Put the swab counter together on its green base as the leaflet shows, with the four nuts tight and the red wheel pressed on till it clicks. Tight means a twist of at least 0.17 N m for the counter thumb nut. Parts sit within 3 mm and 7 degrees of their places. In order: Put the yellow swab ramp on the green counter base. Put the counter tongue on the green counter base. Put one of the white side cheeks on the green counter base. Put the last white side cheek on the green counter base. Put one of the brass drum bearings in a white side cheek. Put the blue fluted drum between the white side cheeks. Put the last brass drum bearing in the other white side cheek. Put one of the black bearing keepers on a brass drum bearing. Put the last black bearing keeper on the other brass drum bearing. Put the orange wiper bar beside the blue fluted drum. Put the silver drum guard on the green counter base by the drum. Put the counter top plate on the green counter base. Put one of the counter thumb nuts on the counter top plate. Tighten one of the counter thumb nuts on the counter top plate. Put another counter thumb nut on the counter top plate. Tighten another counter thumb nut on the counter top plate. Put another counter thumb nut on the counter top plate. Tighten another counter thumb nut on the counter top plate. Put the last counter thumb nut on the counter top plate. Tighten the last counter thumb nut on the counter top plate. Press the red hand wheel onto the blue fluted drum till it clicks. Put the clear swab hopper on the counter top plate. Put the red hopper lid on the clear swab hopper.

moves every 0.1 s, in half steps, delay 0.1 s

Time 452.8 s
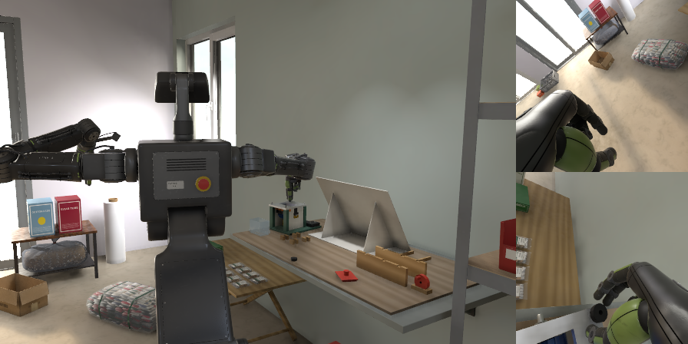C508 R541607775503600501507499600033t515523625i524571626m506571626r490540563l479539556e545557674 L342568651499600500557501418009t515471624i515436625m507456574r490460566l478461560e309542574

R490498528m501499500
R493496525t500505499
R501496526t500509499r500500501
R513498524t499512498
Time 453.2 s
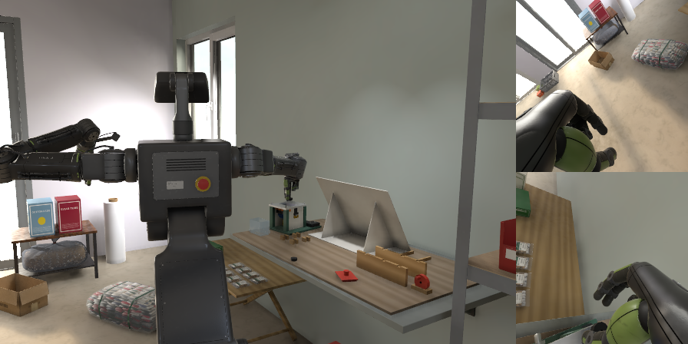C508 R539607781500600500507500600040t517515625i524571626m507570626r490540565l478539559e537557681 L342568651499600500557501418009t515471624i515436625m507456574r490460566l478461560e309542574

R526498516t497512498
R533500503t495508498
R536500489t492505499
R529500479t493499500
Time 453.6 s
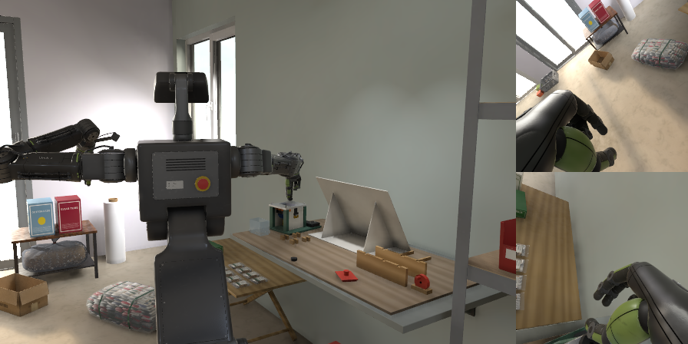C508 R543607784500600501507499600025t518531623i524571626m507570626r490540566l478539559e530556685 L341568651499600500557501418009t515471624i515436625m507456574r490460566l478461560e309542574

R519500471t494495501
R505500470t497492502
R491498473t499491502
R484498479t501492501
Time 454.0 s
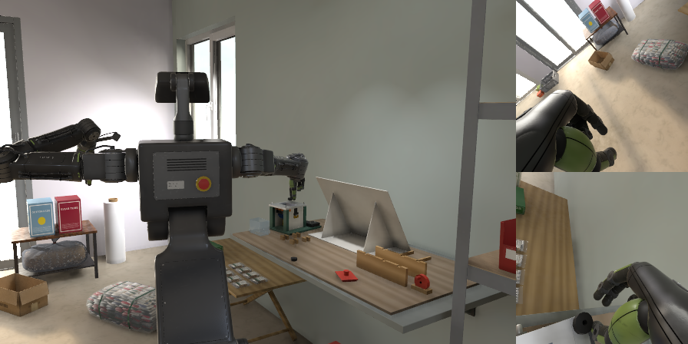C508 R546607779500600501507499600027t511528623i524571626m507570626r490540566l478539559e538557680 L342568651499600500556501417009t515471624i515436625m507456574r490460566l478461560e309542574

R477496487499500502500t503494501
R474498497t505496501
R476496506t506499501
R482496515t506502500
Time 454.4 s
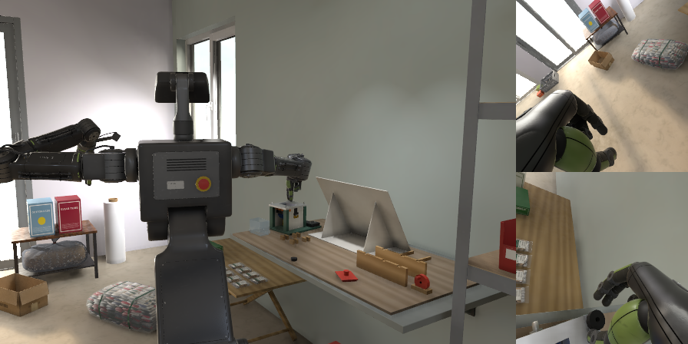C508 R542608777500600500507500600037t511518625i524571626m507570626r490540566l478539559e541558677 L342568651499600500556501417009t515471624i515436625m507456574r490460566l478461560e309542574

R490496522t504505499
R498496525t503508499
R508496524t501511499
R519498518t499512499
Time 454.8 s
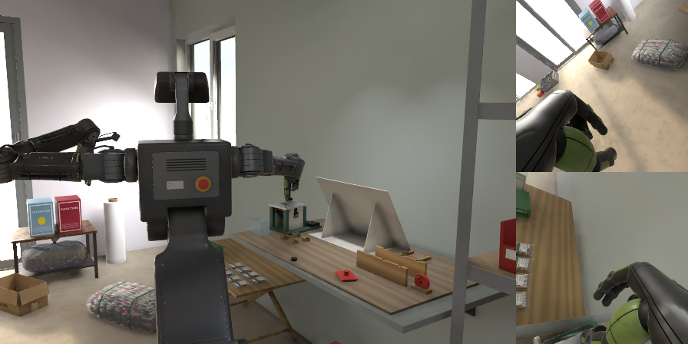C508 R539607782499600500507500600039t519516625i524571626m507570626r490540566l478539559e535557682 L342568651499600500557501418009t515471624i515436625m507456574r490460566l478461560e309542574

R530498506501500498500t496511498
R536498496t494508498
R535498485t492504499
R524500475t492498500
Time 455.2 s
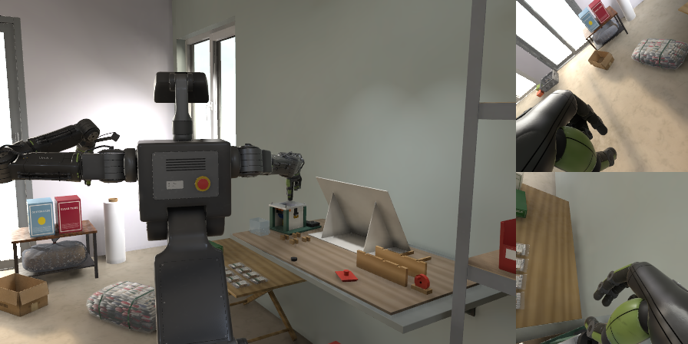C508 R544607784500600500507500600023t519532622i524571626m507570626r490540566l478539559e530556685 L341568651499600500557501418009t515471624i515436625m507456574r490460566l478461560e309542574

R512500468t493493502
R501500468t495489502
R488500474t498486503
R478500484t501488502
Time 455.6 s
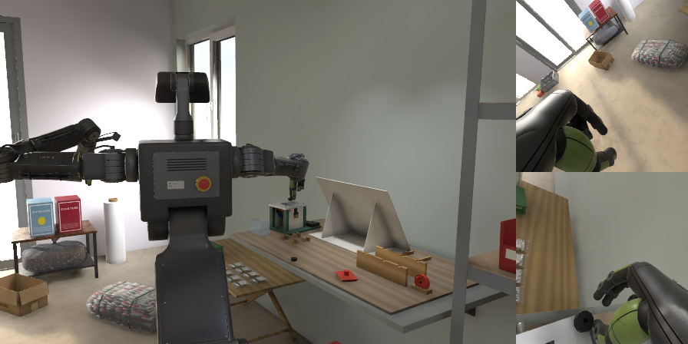C508 R546607778500600500507500600026t510529623i524571626m507570626r490540566l478539559e539558679 L342568651499600500556501417009t515471624i515436625m507456574r490460566l478461560e309542574

R473498492t504491502
R476496502t505495501
R481496512t506499501
R489496519t505502500
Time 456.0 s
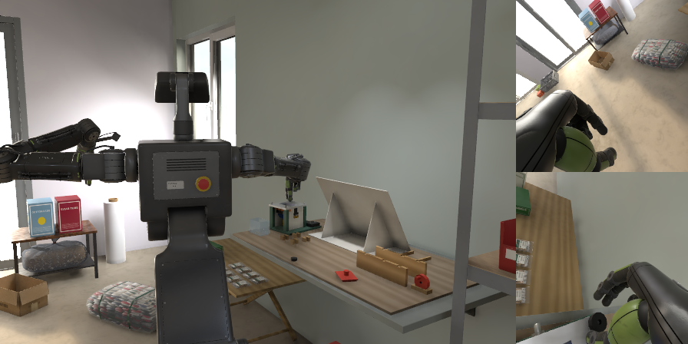C508 R541607778500600500507500600039t512516625i524571626m507570626r490540566l478539559e541558678 L342568651499600500557501418009t515471624i515436625m507456574r490460566l478461560e309542574

R496496524t504506500
R505498523t502509499
R516496521t499512499
R528498512t497513498
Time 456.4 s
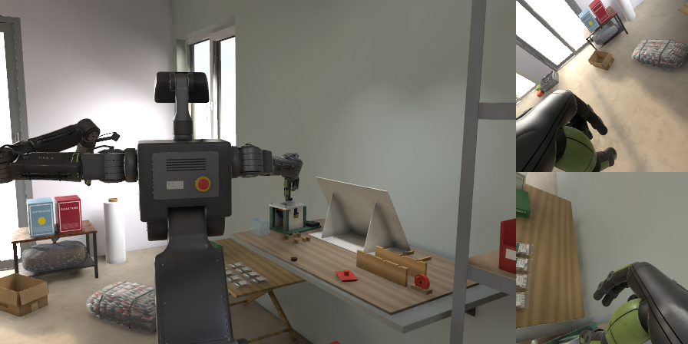C508 R539607783499600500507500600040t520516625i524571626m507570626r490540566l478539559e533557683 L342568651499600500557501418009t515471624i515436625m507456574r490460566l478461560e309542574

R533498497t494510498
R535498485t491508498
R530498477t490502500
R517502470t492496501
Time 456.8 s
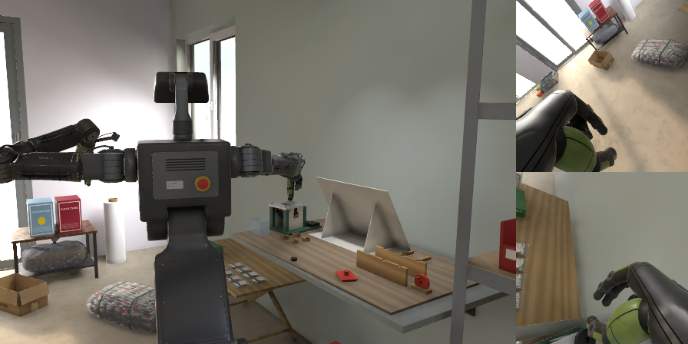C508 R544607783500600500507500600023t517533622i524571626m507570626r490540566l478539559e530556685 L342568651499600500557501418009t515471624i515436625m507456574r490460566l478461560e309542574

R503502469t495492502e548506466
R491500471t498490502e543498469
R481498470t501491502e540498472
R478496473t503493501e530504475
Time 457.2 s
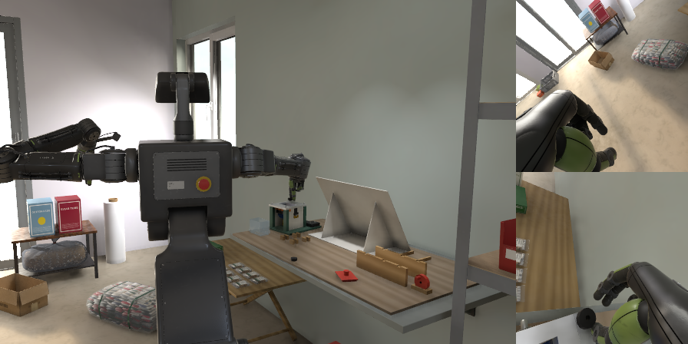C508 R545608777500600500507500600029t509526624i524571626m507570626r490540566l478539559e540557678 L342568651499600500556501417009t515471624i515436625m507456574r490460566l478461560e309542574

R487496483t504496501
Rt503500500
hold
Rt502502500
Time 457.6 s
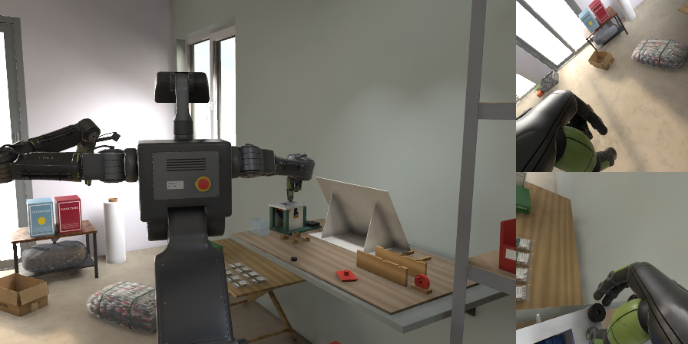C508 R542607774500600500507500600034t514522625i524571626m507570626r490540566l478539559e545558675 L342568651499600500557501418009t515471624i515436625m507456574r490460566l478461560e309542574

hold
hold
R499496496
hold
R501496496
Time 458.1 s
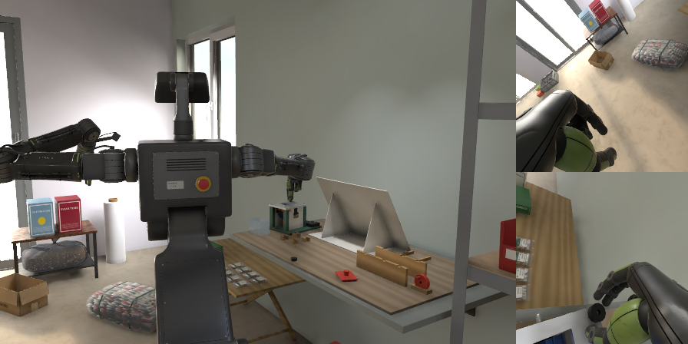C508 R542607774500600500507500600032t515523625i524571626m507570626r490540566l478539559e545558675 L342568651499600500557501417009t515471624i515436625m507456574r490460566l478461560e309542574

hold
hold
R490496511
R478498526
R479498529
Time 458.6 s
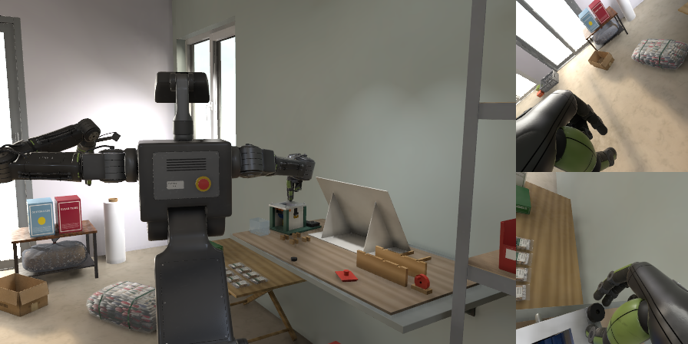C508 R542607775500600500507500600032t515523625i524571626m507570626r490540566l478539559e544558675 L342568651499600500557501418009t515471624i515436625m507456574r490460566l478461560e309542574

R487496525
R498496523t500506499
R506496524t499508499
R519498519t498509498
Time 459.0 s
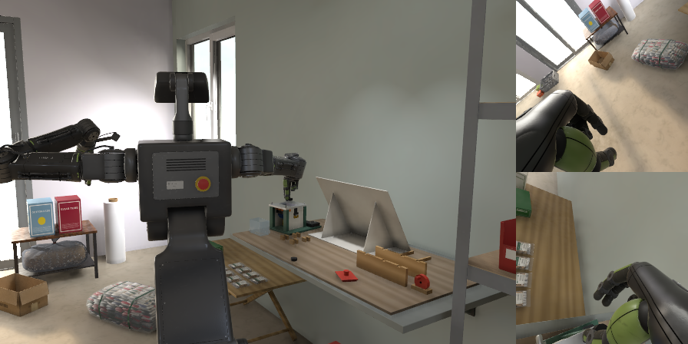C508 R539607781500600500507500600038t517517625i524571626m507570626r490540566l478539559e536557682 L342568651499600500557501418009t515471624i515436625m507456574r490460566l478461560e309542574

R526498509t496508498
R531498496
R533498486t492503499
R527498478
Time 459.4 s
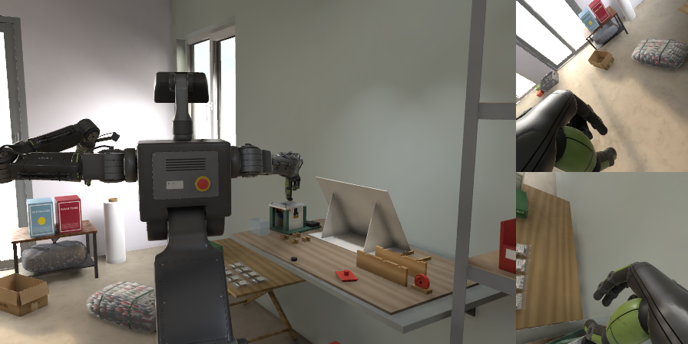C508 R542607784500600500507500600026t519529623i524571626m507570626r490540566l478539560e530556685 L341568651499600500557501418009t515471624i515436625m507456574r490460566l478461560e309542574

R516500472t494494502
R505502470t496490503
R491500471t498487503
R480500478t501487502
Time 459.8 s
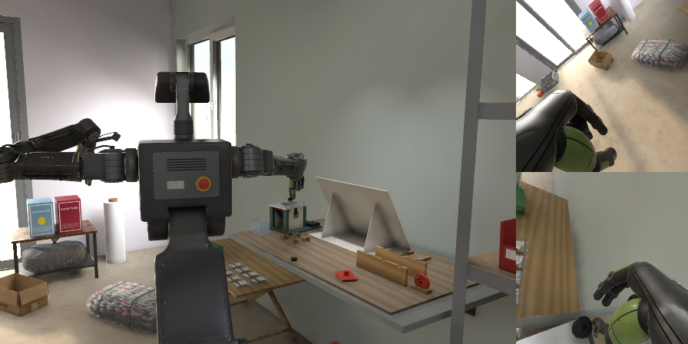C508 R546607780500600500507500600023t510533622i524571626m507570626r490540566l478539559e538557680 L342568651499600500556501417009t515471624i515436625m507456574r490460566l478461560e309542574

R475496487t504491501
R475498498t506495501
R479498505t506499501
R483496513t505501500
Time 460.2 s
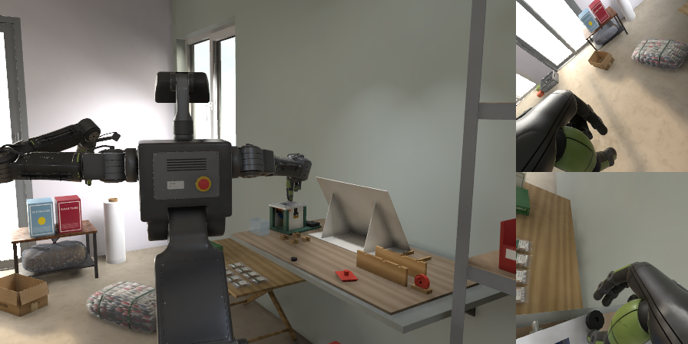C508 R542607777500600500507500600038t512518625i524571626m507570626r490540566l478539559e541558677 L342568651499600500557501417009t515471624i515436625m507456574r490460566l478461560e309542574

R491496518t503504500
R499496521t502505499
R507498522t500507499
R517498517t498507499
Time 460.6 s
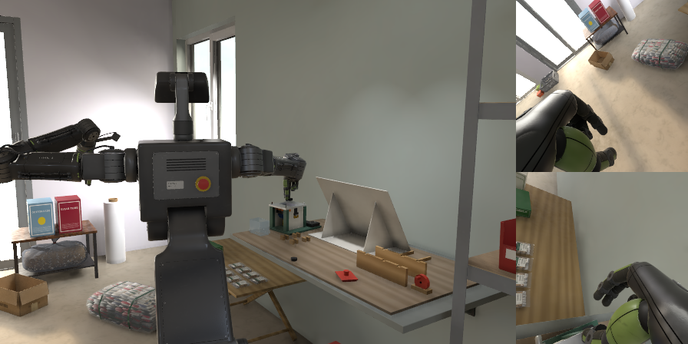C508 R539607781500600500507500600038t518517625i524571626m507570626r490540566l478539559e535558682 L342568651499600500557501418009t515471624i515436625m507456574r490460566l478461560e309542574

R524498509t496507499
R530498498t494506499
R533498486t492504499
R528498476t491499500
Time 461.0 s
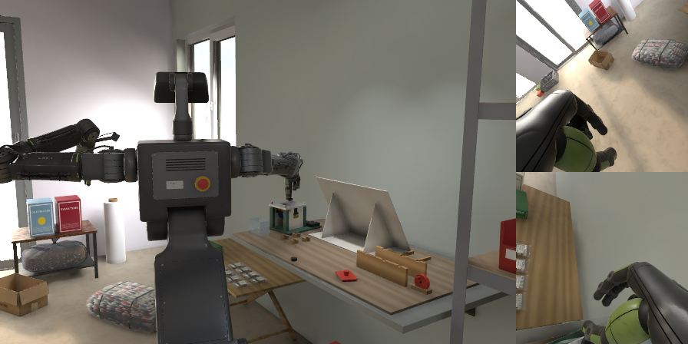C508 R542607784499600500507500600029t521527624i524571626m507570626r490540566l478539559e529556685 L341568651499600500557501418009t515471624i515436625m507456574r490460566l478461560e309542574

R519502471t491495501
R506502470t492489502
R494500470t495484503
R481500476t499484503e528498480
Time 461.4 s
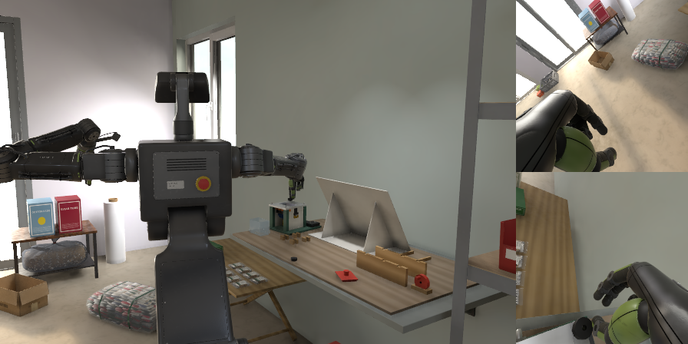C508 R546607780500600500507499600021t511534622i524571626m507570626r490540566l478539559e538557680 L342568651499600500556501417009t515471624i515436625m507456574r490460566l478461560e309542574

R476500485t503488502
R475496498t504494501
R479498505t505500500
R484498514t504505500
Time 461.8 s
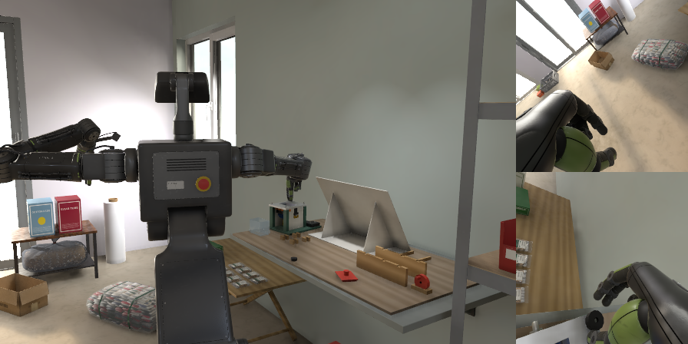C508 R542607777500600500507500600038t511517625i524571626m507570626r490540566l478539559e541557677 L342568651499600500557501418009t515471624i515436625m507456574r490460566l478461560e309542574

R491496518t503507500
R499496521t502509499
R505496523t501511499
R517498519t499512498
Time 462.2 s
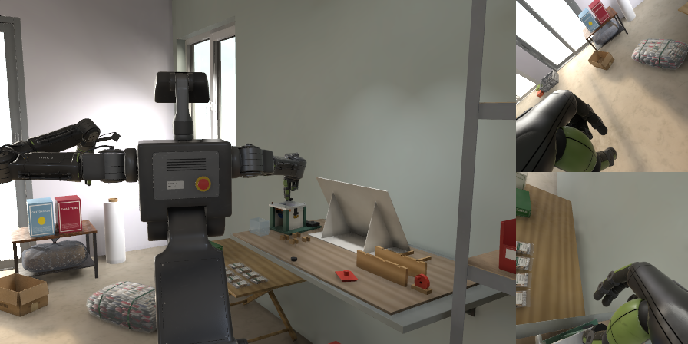C508 R539607781500600500507500600040t517516626i524571626m507570626r490540566l478539559e536557681 L342568651499600500557501418009t515471624i515436625m507456574r490460566l478461560e309542574

R526498511t497510498
R531498496t495506499
R531498486t494501499
R521498478t496498500
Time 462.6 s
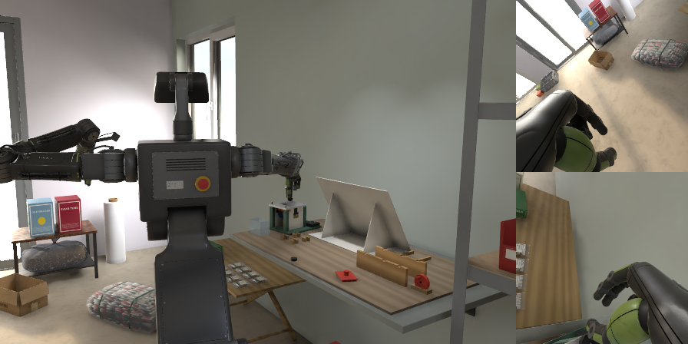C508 R543607784500600500507500600025t517530623i524571626m507570626r490540566l478539559e530555685 L342568651499600500557501418009t515471624i515436625m507456574r490460566l478461560e309542574

R509500474t496494501
R499500472t498491502
R489498473t500489503
R479498471t503488503
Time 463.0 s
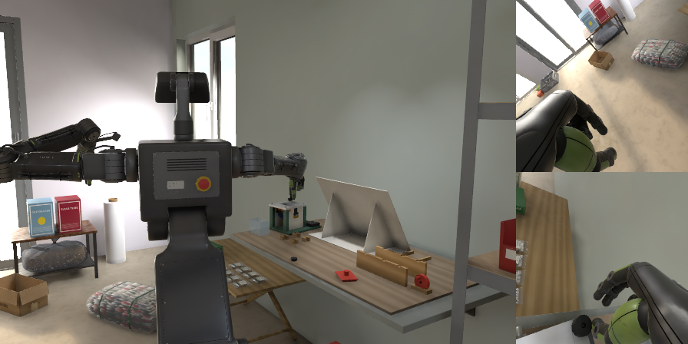C508 R546607779500600500507500600023t511533622i524571626m507570626r490540566l478539559e538557680 L342568651499600500556501417009t515471624i515436625m507456574r490460566l478461560e309542574

R474498472t505489502
R481498481t506494501
Rt502500500
Rt501503500
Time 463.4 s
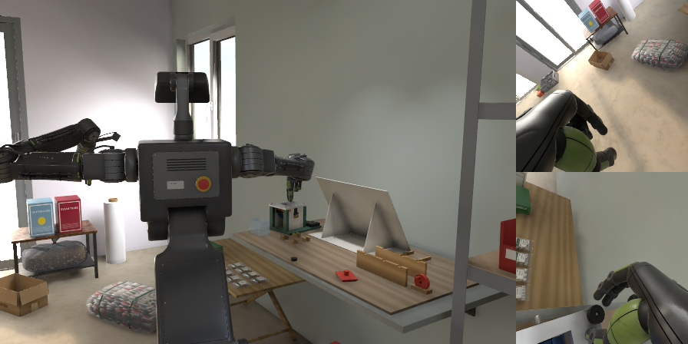C508 R542607774500600500507500600036t515520625i524571626m507570626r490540566l478539559e544558675 L342568651499600500557501418009t515471624i515436625m507456574r490460566l478461560e309542574

R499498497
hold
hold
R490496509
